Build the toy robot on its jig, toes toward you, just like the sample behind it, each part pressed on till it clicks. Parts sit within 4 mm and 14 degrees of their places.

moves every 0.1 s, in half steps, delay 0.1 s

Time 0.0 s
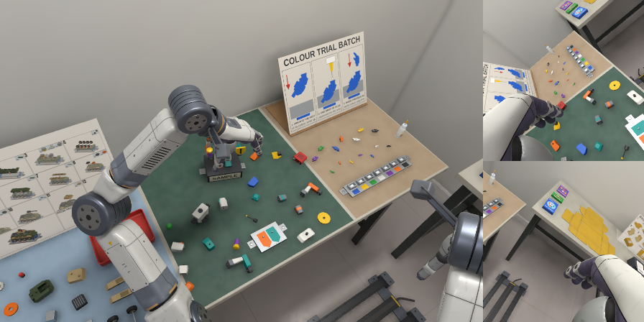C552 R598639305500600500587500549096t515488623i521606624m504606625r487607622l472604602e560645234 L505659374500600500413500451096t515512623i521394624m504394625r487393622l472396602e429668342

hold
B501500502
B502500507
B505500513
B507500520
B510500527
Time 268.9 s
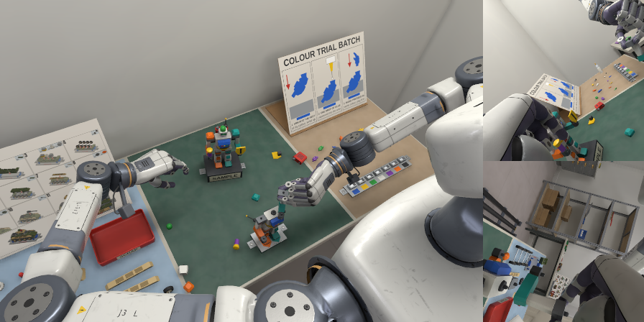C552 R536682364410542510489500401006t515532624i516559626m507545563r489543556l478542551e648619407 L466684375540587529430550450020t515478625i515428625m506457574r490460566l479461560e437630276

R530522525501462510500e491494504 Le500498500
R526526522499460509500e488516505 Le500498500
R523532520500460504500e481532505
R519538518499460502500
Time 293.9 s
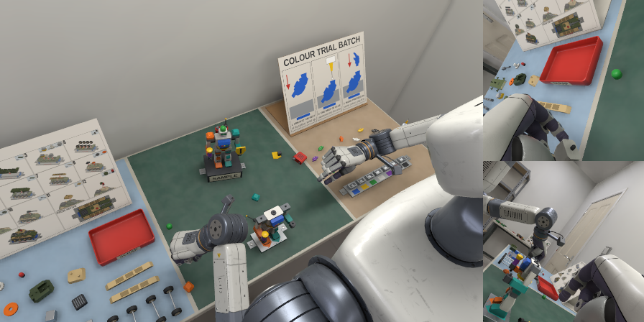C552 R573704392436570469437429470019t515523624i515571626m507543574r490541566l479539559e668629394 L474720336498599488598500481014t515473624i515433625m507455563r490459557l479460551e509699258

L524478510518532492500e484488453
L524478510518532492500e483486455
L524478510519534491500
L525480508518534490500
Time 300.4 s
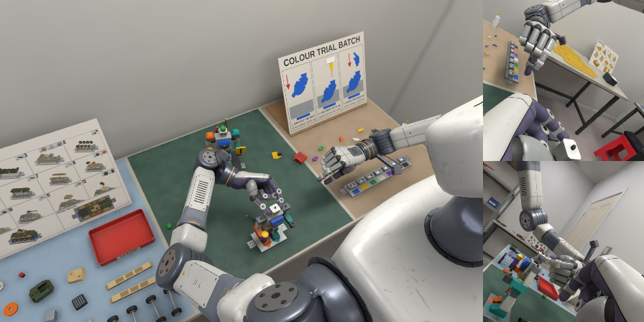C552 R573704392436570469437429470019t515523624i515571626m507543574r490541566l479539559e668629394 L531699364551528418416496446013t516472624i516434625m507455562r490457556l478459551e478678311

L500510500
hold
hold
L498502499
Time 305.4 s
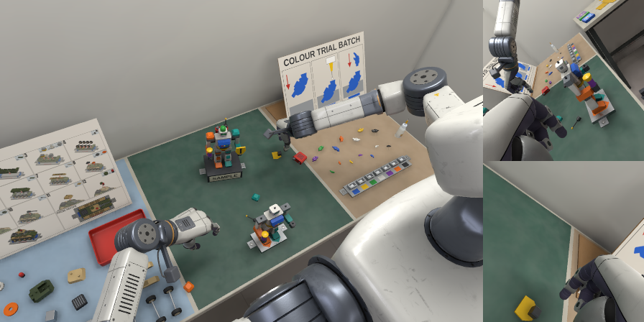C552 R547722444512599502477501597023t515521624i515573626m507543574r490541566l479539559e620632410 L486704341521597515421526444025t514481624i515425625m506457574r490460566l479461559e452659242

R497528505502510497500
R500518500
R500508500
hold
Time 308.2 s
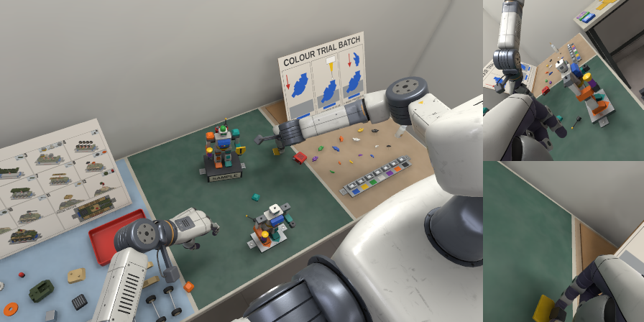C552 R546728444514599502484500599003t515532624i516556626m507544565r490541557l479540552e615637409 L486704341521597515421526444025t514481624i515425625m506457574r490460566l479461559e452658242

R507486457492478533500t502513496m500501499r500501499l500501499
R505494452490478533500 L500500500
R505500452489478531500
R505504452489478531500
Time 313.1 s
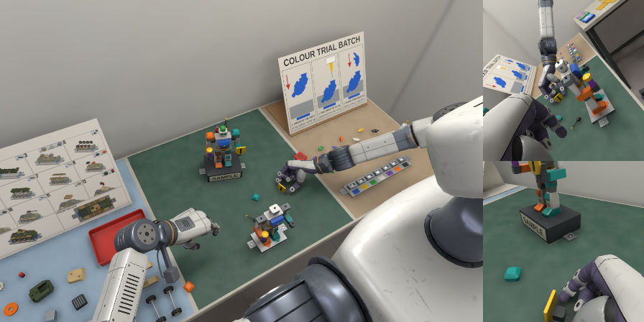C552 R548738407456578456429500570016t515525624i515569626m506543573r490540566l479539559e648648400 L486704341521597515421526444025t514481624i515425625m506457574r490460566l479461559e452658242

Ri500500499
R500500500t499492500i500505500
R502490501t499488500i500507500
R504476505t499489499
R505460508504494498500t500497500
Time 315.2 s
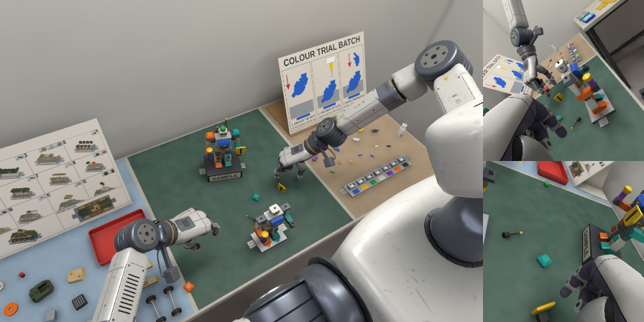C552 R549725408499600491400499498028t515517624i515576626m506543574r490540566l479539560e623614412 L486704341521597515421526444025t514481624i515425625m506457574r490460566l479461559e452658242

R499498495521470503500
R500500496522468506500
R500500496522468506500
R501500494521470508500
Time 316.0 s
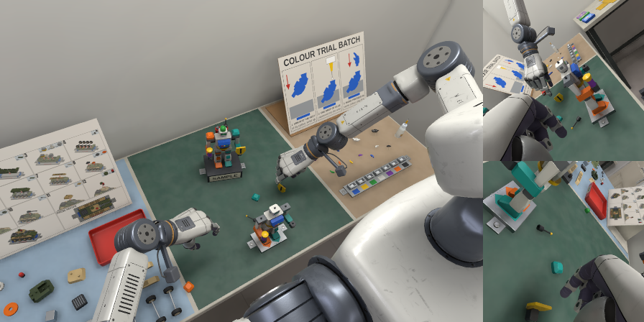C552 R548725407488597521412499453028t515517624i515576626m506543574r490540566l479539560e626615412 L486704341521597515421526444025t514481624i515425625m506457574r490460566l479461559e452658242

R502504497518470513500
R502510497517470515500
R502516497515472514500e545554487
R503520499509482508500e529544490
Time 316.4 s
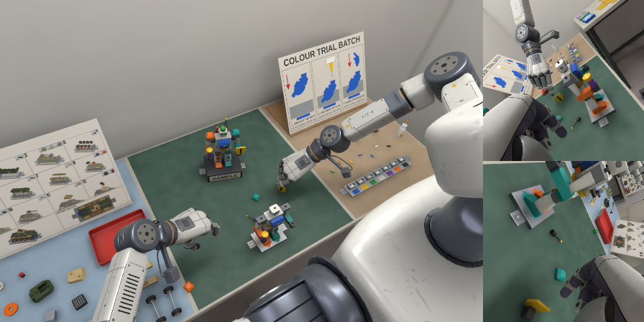C552 R547726406473592530425499434028t515517624i515576626m506543574r490540566l479539560e633622410 L486704341521597515421526444025t514481624i515425625m506457574r490460566l479461559e452658242

R502522501
hold
hold
R500500500
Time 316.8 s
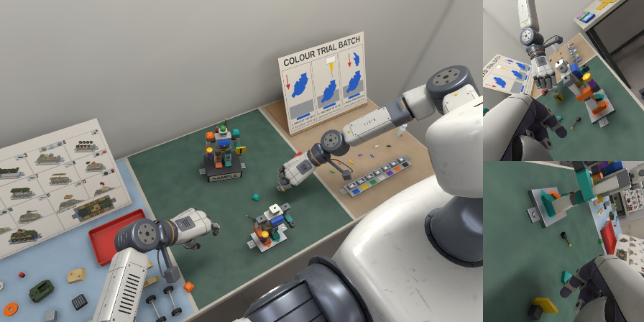C552 R547729406467589531430500428028t515517624i515576626m506543574r490540566l479539560e636628409 L486704341521597515421526444025t514481624i515425625m506457574r490460566l479461559e452659242

hold
R500504500t500504500i500494500
R500522500
R501540498499498502500t500504500i500494500
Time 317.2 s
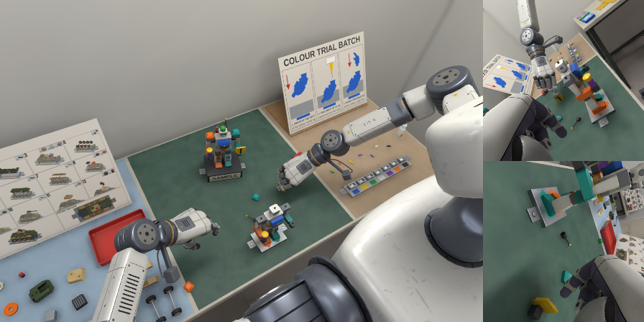C552 R547729406467589531430500428028t515517624i515576626m506543574r490540566l479539560e637629409 L486704341521597515421526444025t514481624i515425625m506457574r490460566l479461559e452658242

R501540498t500504500i500494500
R501530498t500504500i500494500
R500518500t500504500i500494500
R500510500t500504500i500494500
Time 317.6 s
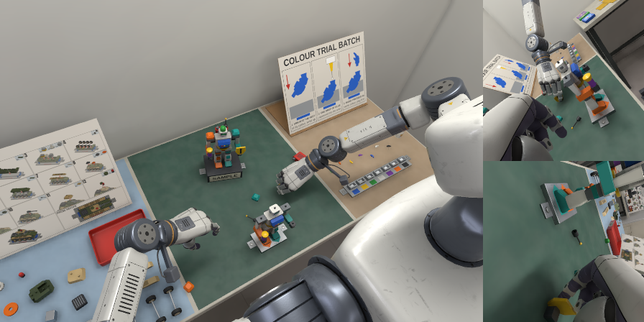C552 R547736406467589531431499428019t515522624i515568626m506543574r490540566l479539560e637636407 L486704341521597515421526444025t514481624i515425625m506457574r490460566l479461559e452658242

Rt500504500i500493499
Rt500504500i501493499
Rt500505500i501493500
Rt500502500i500497500
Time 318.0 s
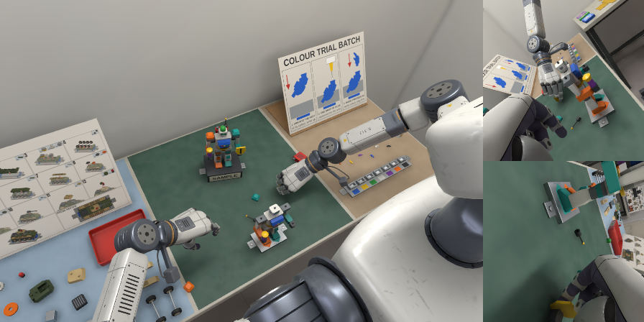C552 R547738406467589531431499428011t515526624i516560625m506543574r490540566l479539560e637637407 L486704341521597515421526444025t514481624i515425625m506457574r490460566l479461559e452658242

Rt501507498i501495498m500500499l500500499
Rt502513496i502490495m500500497r500500497l501500497
Rt502518494i503485493
Rt502516496i503484494m500500497r500500497l501501497
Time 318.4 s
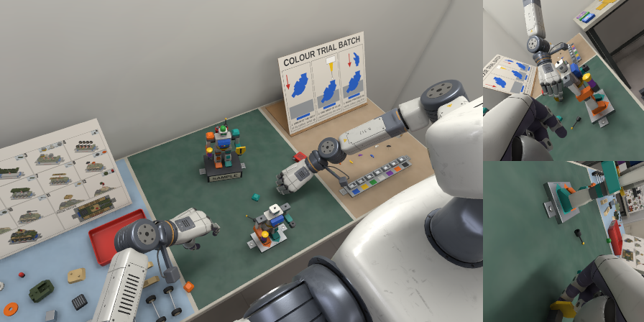C552 R547738406466589531431499428008t515528624i516559625m506543573r490540565l479539559e637638407 L486704341521597515421526444025t514481624i515425625m506457574r490460566l479461559e452659242

Ri503483494m500500497r500500497l501500497
Rm500500497l500500498
R502502501m500500497r500500497l500500498
R503490499
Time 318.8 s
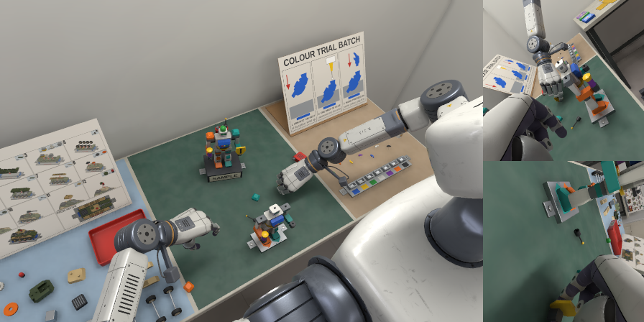C552 R547738406466589531431499428007t515529624i517558625m506543569r491540561l479539555e637638407 L486704341521597515421526444025t514481624i515425625m506457574r490460566l479461559e452659242

R503476499m500500497r500500497l500501498
R501454498500498500500t502514496i501486495m500500497r499501498l500501498
R502442492500492500500t501508498i500492497m500500497r499501498l500501498
R503440479500478500500t501506499i500493498m500501498
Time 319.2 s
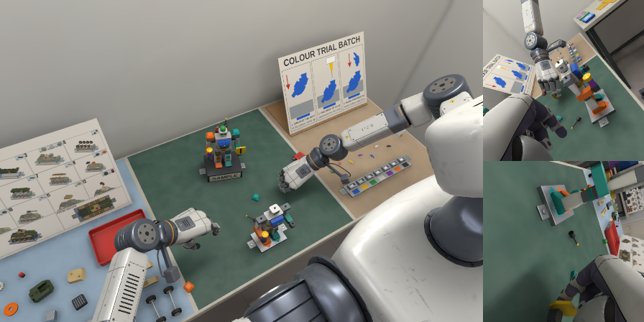C552 R548733406466589530431499427007t515528624i517558625m506544566r490540558l479540553e637633408 L486704341521597515421526444025t514481624i515425625m506457574r490460566l479461559e452659242

R507446465501466498500r500502499l500501499
R509458457501462498500t502508498i501492497m500501499
R508464451500462500500t502510497i501490496
R509470450498462499500t502512497i502489496r500501499
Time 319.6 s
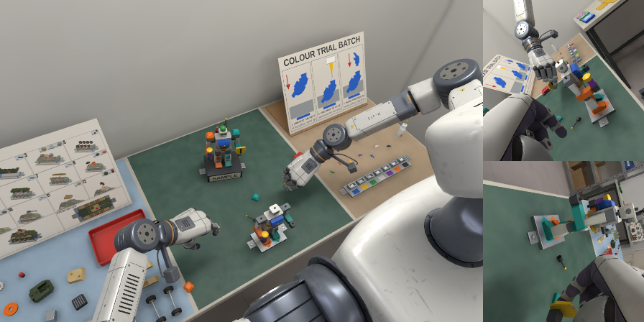C552 R549721399461589524448500415009t515527624i516558625m507545564r490542557l478541551e638623409 L486704341521597515421526444025t514481624i515425625m506457574r490460566l479461559e452658242

R508470447500460500500t501510497i502491497m500500499
R508472447500460500500t501512497i502490496
R509474445500460500500t501510498i501491497
R509474445498462499500t501512497i501489496e492494502
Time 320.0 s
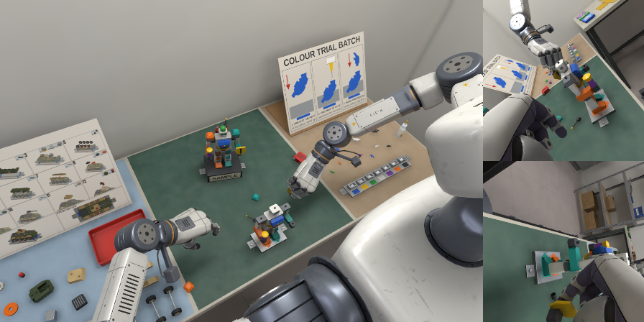C552 R551715387455589512475500403009t516528624i517558625m507545563r490543556l478542551e637619410 L486704341521597515421526444025t514481624i515425625m506457574r490460566l479461559e452659242

R508476444498462499500t500507498i500493498e492500502
R507476446500460500500
R505478447500460500500m500500501
R504480449500462500500t501507499
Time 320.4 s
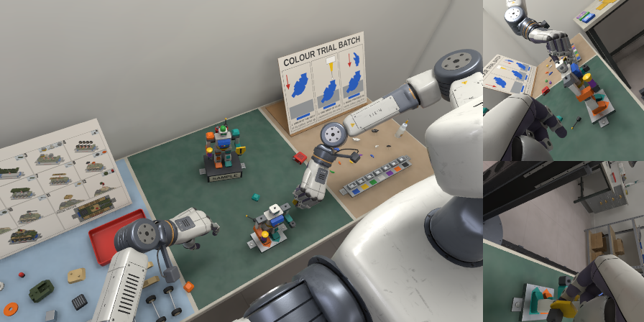C552 R552709375454589498504500400009t515528624i516558625m507545563r490543556l478542551e635618410 L486703341521597515421526444025t514481624i515425625m506457574r490460566l479461559e452658242

R503482451500462500500
R502484453500460500500
R497490459500462500500
R487500471500468500500
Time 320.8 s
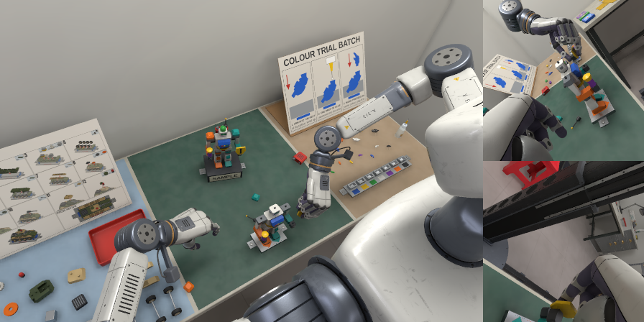C552 R553705363456589485532500405009t515528624i516558625m507545563r490543556l478542551e627616411 L486704341521597515421526444025t514481624i515425625m506457574r490460566l479461559e452658242

R479510485499474497500
R479514497498484499500
R482514503
R491510504
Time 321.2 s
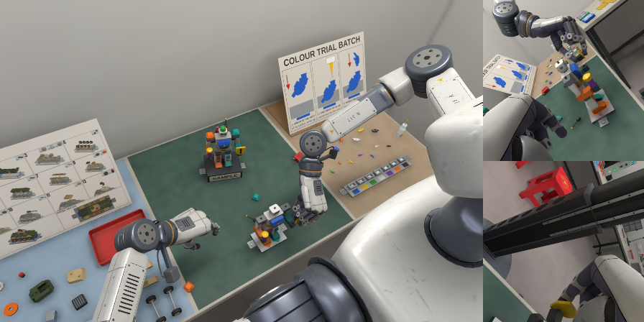C552 R550707359460589477550500413009t515528624i516558625m507545563r490543556l478542551e617618412 L486704341521597515421526444025t514481624i515425625m506457574r490460566l479461559e452658242

hold
hold
hold
R498504499503502499500
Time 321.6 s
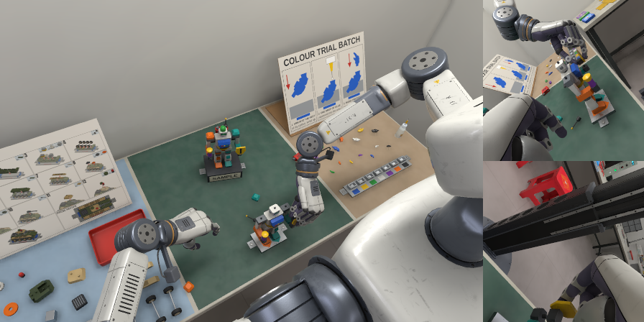C552 R549708360460589477550500413009t515528624i516558625m507545563r490543556l478542551e616619412 L486704341521597515421526444025t514481624i515425625m506457574r490460566l479461559e452658242

R499508497
R499508497
R501506498t499507498r500500501
R500506500
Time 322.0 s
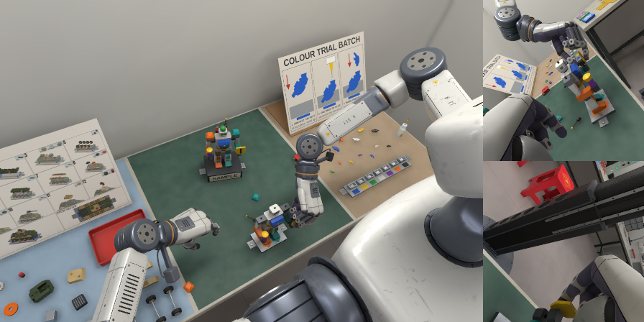C552 R549709359460589478549501413009t515528624i516558625m507545563r490543556l478542551e615619412 L486704341521597515421526444025t514481624i515425625m506457574r490460566l479461559e452658242

R500506500
R500506500
R500506500
hold
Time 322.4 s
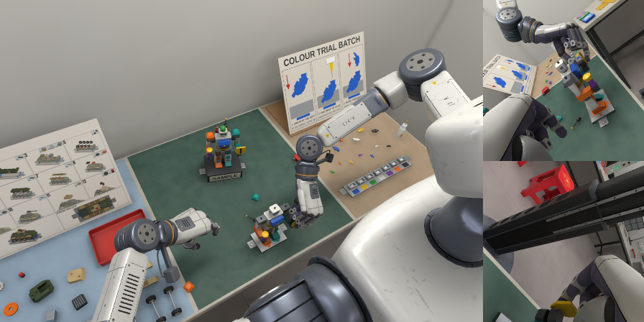C552 R549711359460589478549501413009t514528624i516559625m507545563r490543557l478542551e615620412 L486704341521597515421526444025t514481624i515425625m506457574r490460566l479461559e452658242

hold
Rt502507499
hold
hold
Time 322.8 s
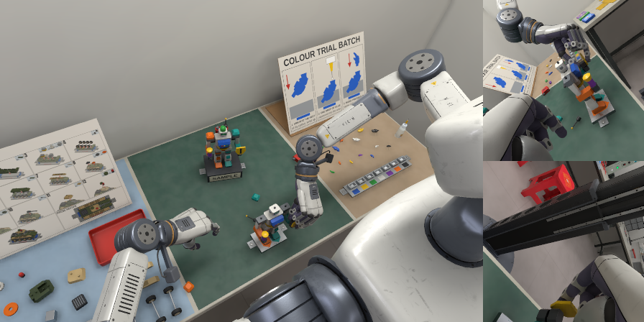C552 R549711359460589478549501413009t515528624i516559625m507545563r490543557l478542551e615620412 L486704341521597515421526444025t514481624i515425625m506457574r490460566l479461559e452658242

R500506500500504500500
R500512500500508500500
R500512500500508500500
R500514500500508500500t501508498i501490497r500500499
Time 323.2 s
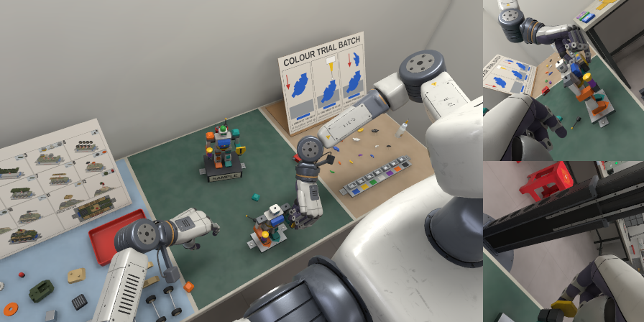C552 R549712359459589480546501411009t514528624i516559625m507545563r490543557l478542551e615621412 L486704341521597515421526444025t514481624i515425625m506457574r490460566l479461559e452658242

Rt502510497i502489496
Rt503512497i502487495
R497504501498494499500t504514497i502485495m500500499
R499496502498488499500t505516496i503484494
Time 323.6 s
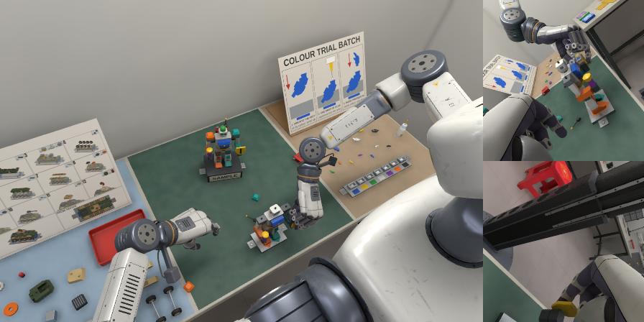C552 R549712359458589481544501410009t513528624i516558625m507545563r490543556l478542551e616621412 L486704341521597515421526444025t514481624i515425625m506457574r490460566l479461559e452658242

R499494502500490500500i503484494
R499492502t502514496i502486495
R500494500500498500500t501508498i501491497r499501499
Ri501492497
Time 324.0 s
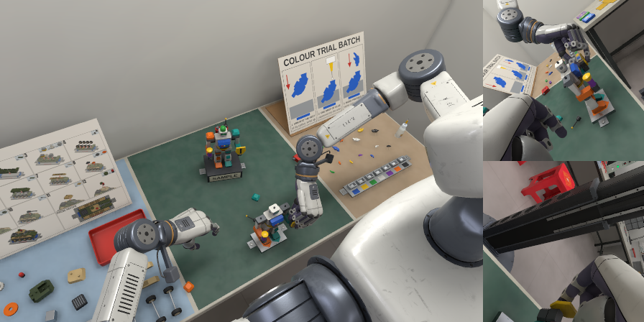C552 R548711359460589478549501413008t516528624i516558625m507545562r490543556l478542551e615620412 L486704341521597515421526444025t514481624i515425625m506457574r490460566l479461559e452659242

R502496501t501509498i502490497
Rt501511497i502488496
Rt500509498i501490497
R502500501t500503499i500497499
Rt500499500i500501500
R500500500t500497500i499503500
Rt500495500i499505500
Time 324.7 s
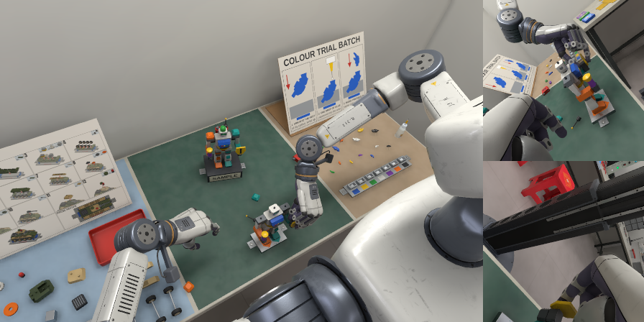C552 R549711359460589478549501413010t515527624i516559626m507545562r489543556l478542551e615621412 L486704341521597515421526444025t514481624i515425625m506457574r490460566l479461559e452658242

R502494501t500495500i500509499m500499505r500498504l500499504
R505488503t500497500i500507500m500499504r500499503l500499503
R507480504m500499507r500498507l501498506
R509476505m500500506r500499504l500500503
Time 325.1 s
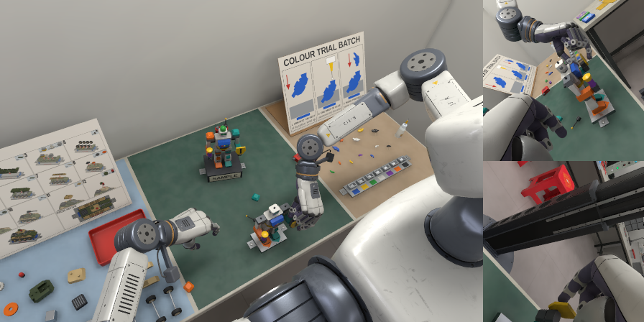C552 R549710359460589478549501413018t516523624i515568625m507544566r490542559l478541554e616620412 L486704341521597515421526444025t514481624i515425625m506457574r490460566l479461559e452658242

R510470506t500502500m500500506r500500504l500500503
R510470503m499500504r500500502l500500502
R507480504r500500502
hold
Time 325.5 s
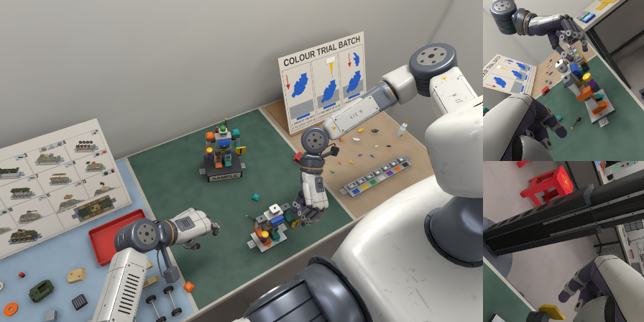C552 R551704361460589478549501413018t516524624i515569626m507543573r490541564l478540558e620616412 L486704341521597515421526444025t514481624i515425625m506457574r490460566l479461559e452658242

Rr500500501l501500501
Rr500499501
R500498500t499494500i499506500
R503488502t499482500i499518500l500499501
R509476505500502500500m500500501
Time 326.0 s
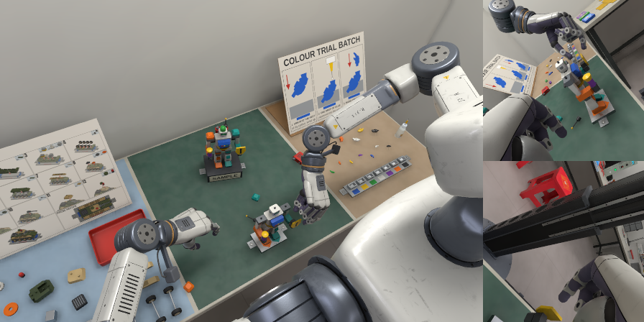C552 R551703361460589478549501413019t516523624i515570626m506543574r490540566l479540559e620615412 L486704341521597515421526444025t514481624i515425625m506457574r490460566l479461559e452658242

R511468513499510502500t500489500
R513466522498520503500e550476495
R512476530498528503500
R509490536497534505500
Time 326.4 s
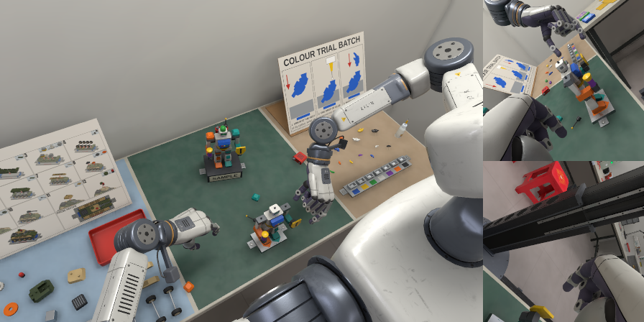C552 R553697364457588481543501410043t515507624i514587626m506543574r490540566l478539560e627611411 L486704341521597515421526444025t514481624i515425625m506457574r490460566l479461559e452658242

R506500536497538505500i501500500
R505504535499538506500
R504504537499538506500
R504506537499538506500
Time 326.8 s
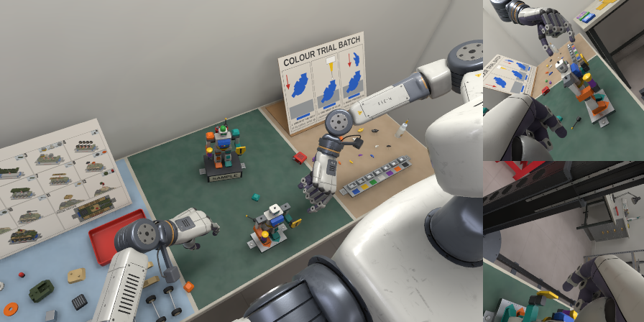C552 R555696372450586492517501402043t515507624i515587626m506543574r490540566l478539560e640611409 L486704341521597515421526444025t514481624i515425625m506457574r490460566l479461559e452658242

R504508537500538507500
R504510537500538507500
R505510538501536505500
R505512538501538505500e542518483
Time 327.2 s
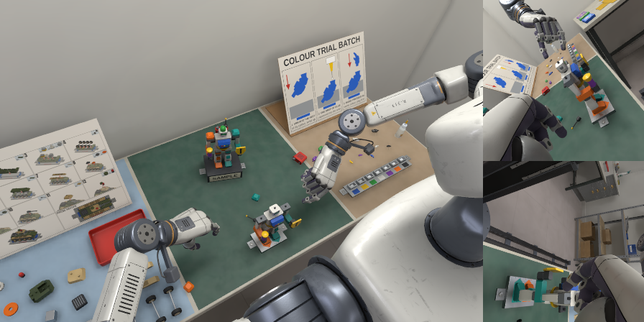C552 R555697380446584506489500401043t515507624i515587626m506543574r490540566l478539560e650614405 L486704341521597515421526444025t514481624i515425625m506457574r490460566l479461559e452658242

R504512537503538506500
R504512537503538506500
R502512536503536506500
R502512536503536506500
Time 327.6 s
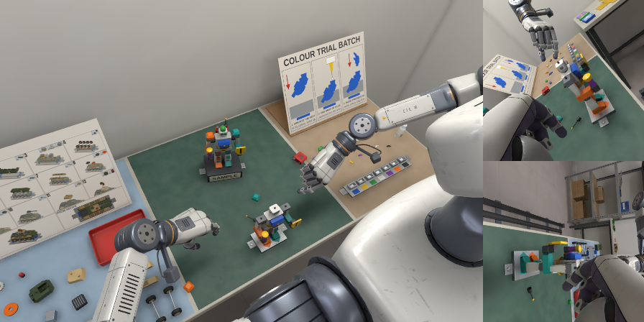C552 R556700389446581523461500408043t515507624i515587626m506543574r490540566l478539560e658616402 L486704341521597515421526444025t514481624i515425625m506457574r490460566l479461559e452658242

R504514537503538506500
R504514537503538506500
R502514536504538505500
R502514536504536505500
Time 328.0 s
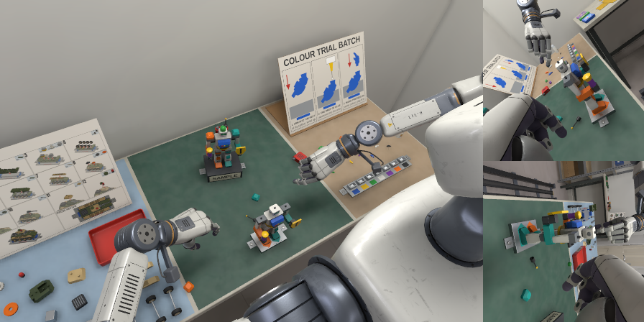C552 R557702398451578539438500422043t515507624i515587626m506543574r490540566l478539560e659615401 L486704341521597515421526444025t514481624i515425625m506457574r490460566l479461559e452658242

R501514538505538503500e468476516
R502516536505538503500e474492513
R504516537508538502500e478506510
R505518535507538504500e487522506
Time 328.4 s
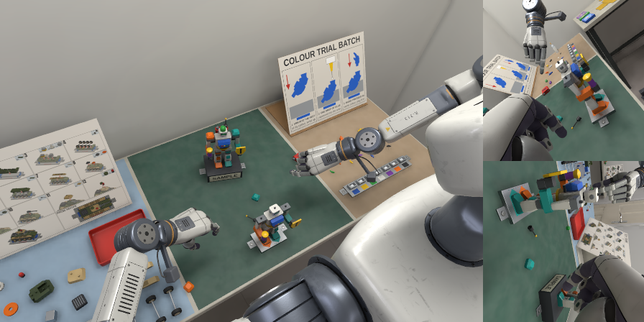C552 R557705406462576553418500442043t515507624i515587626m506543574r490540566l478539560e653611404 L486704341521597515421526444025t514481624i515425625m506457574r490460566l479461559e452658242

R502516536505538503500e495532504
R500516535506536501500e497540501
R502516536508538502500e497544501
R503518534508538502500e498550499
